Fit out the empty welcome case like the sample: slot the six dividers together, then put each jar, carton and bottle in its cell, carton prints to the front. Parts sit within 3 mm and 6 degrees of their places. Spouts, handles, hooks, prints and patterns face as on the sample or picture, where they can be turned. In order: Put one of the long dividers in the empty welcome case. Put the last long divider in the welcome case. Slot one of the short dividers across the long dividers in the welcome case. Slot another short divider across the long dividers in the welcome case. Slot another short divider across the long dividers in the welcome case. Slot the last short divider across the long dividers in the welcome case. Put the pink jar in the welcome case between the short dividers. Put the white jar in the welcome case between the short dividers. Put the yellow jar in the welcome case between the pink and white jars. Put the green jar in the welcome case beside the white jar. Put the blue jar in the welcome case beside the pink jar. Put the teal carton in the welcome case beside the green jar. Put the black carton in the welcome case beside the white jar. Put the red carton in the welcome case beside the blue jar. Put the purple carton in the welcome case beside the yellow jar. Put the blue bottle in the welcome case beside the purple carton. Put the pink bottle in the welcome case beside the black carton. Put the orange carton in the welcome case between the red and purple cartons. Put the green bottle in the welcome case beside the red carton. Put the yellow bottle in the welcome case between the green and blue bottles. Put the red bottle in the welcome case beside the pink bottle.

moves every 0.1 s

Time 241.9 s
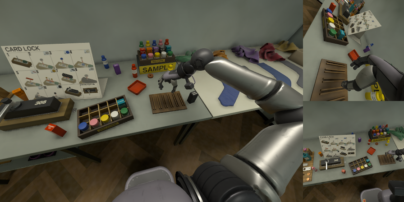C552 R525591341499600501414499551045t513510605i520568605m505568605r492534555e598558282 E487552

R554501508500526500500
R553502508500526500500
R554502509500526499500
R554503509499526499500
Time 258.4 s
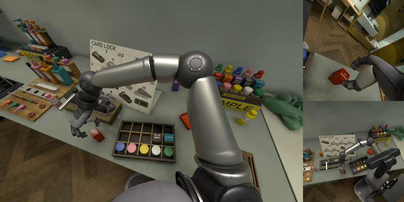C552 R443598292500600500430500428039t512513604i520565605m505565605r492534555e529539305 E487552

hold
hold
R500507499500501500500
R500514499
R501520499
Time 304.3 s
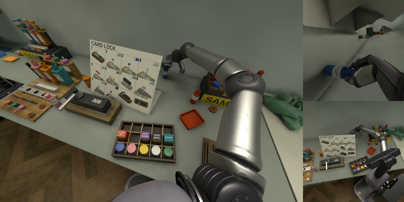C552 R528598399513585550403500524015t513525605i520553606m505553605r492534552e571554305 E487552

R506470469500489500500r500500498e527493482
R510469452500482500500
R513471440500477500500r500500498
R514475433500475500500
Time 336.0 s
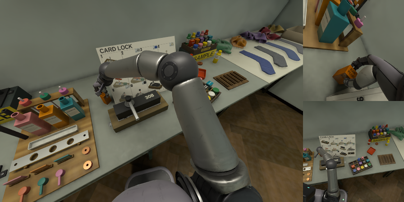C552 R437607346500600500411500545028t512518605i520559605m505559605r492534555e519537301 E487552

Rt500504500i500496500m500495500
Rt500499500m500500499
Rt501504499i499499500m500498499
Rt501509498i499497499m500496498r500500498
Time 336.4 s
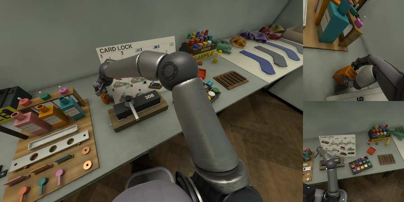C552 R437607346500600500411500545026t512519604i520558605m505557605r492534555e519537301 E487552

Rt501510498
R500498499i500496499r500500497
R500490499
R500480499r500500498
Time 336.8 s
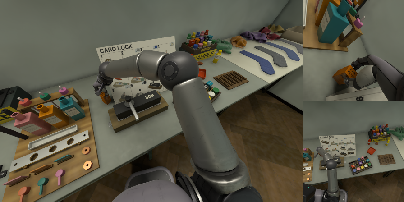C552 R437606346500600500411500545025t513520604i520557605m506557605r492534552e519537301 E487552

R500464500r500500498
R500450499e508487494
R501437499r500500498
R504431499
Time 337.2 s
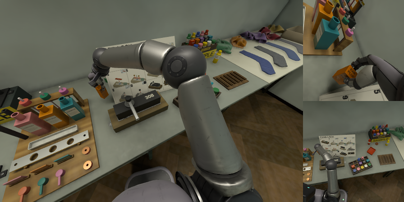C552 R437591346500600500411500545025t513520604i520557605m506557605r492534550e521533299 E487552

R517435501500502500500r500500498
R533444502500504500500
R551462504500506500500
R563478505500508500500r500501499
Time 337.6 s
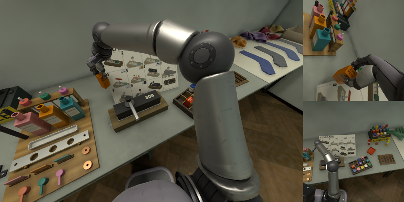C552 R448574347500600500413500549025t513520604i520557605m506557605r492534549e528526295 E487552

R570491506500509500500
R572497507500509500500
R573499507500509500500e557491487
R573500506499509500500t500508498r499501499e556495486
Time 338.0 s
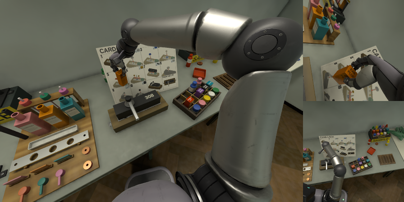C552 R470573350500600500418499558025t513520604i520557605m506557605r492535548e545521291 E487552

R573500506499510500500e554498484
R573500506499510500500
R573499507500510499500
R573499507500509499500
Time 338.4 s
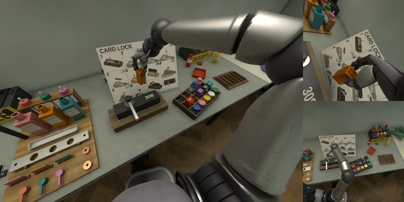C552 R491573352499600500424499565025t512520604i520557605m506557605r491536547e562520286 E487552

R573500507500509499500
R573501506500509500500
R571506506500509500500
R566514506500509500500e538518484
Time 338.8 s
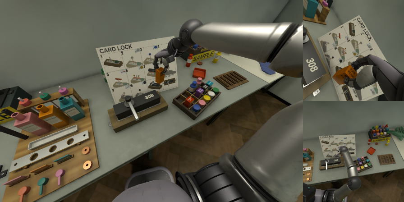C552 R517574355499600500432499573025t512520604i520557605m506557605r491536547e576523279 E487552

R551527505499507499500e530518491
R534537503499505499500
R518535502
R507527500
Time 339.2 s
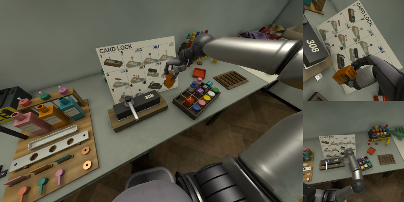C552 R528584356499600500436500577025t512520604i520557605m506557605r491536547e583528277 E487552

R502515500
R500507499
hold
hold
